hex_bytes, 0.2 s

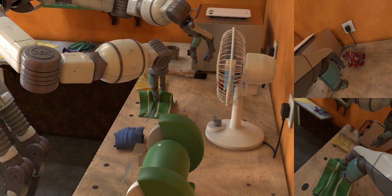R 45 707 1553, 0 100 -1, 21 1 98, 0, tips 22 51 151, 30 71 154, 6 70 154. L 249 622 1780, 0 100 -1, -88 0 -48, 43, tips 21 -26 153, 30 -90 155, 6 -90 155. Base. Camera 1614, 0 42 91, 100 -1 0

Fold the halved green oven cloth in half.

7E57DB72281781680AFFF800800800800800800800800800800800800800800800A21800800800800800800800800800800800800
